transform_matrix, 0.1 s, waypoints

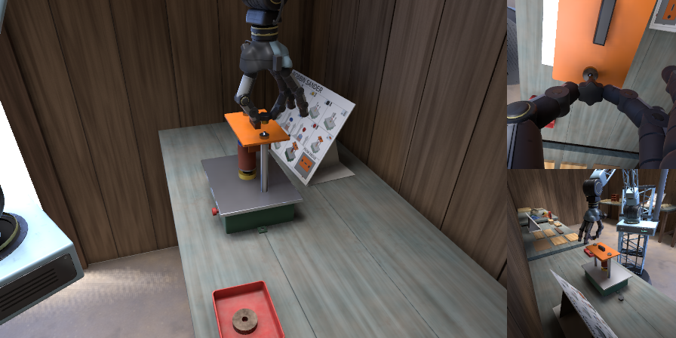R 682 -84 323, 1 -1 -100, 94 -34 1, 26, tips 0 -27 175, 30 94 176, 0 23 177, -30 95 177. Camera 56 -635 663, 62 59 -52, 68 -73 -1
matrix: 0.343 0.939 0.011 0.682 0.939 -0.343 -0.010 -0.084 -0.006 0.014 -1.000 0.323; gripper: 0.026; thumb: 0.000 -0.027 0.175; index: 0.030 0.094 0.176; middle: 0.000 0.023 0.177; ring: -0.030 0.095 0.177

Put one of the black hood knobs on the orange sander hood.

matrix: 0.344 0.939 0.008 0.681 0.939 -0.344 -0.006 -0.082 -0.003 0.009 -1.000 0.308; gripper: 0.012; thumb: 0.000 -0.011 0.170; middle: 0.000 -0.002 0.168; ring: -0.030 0.094 0.177
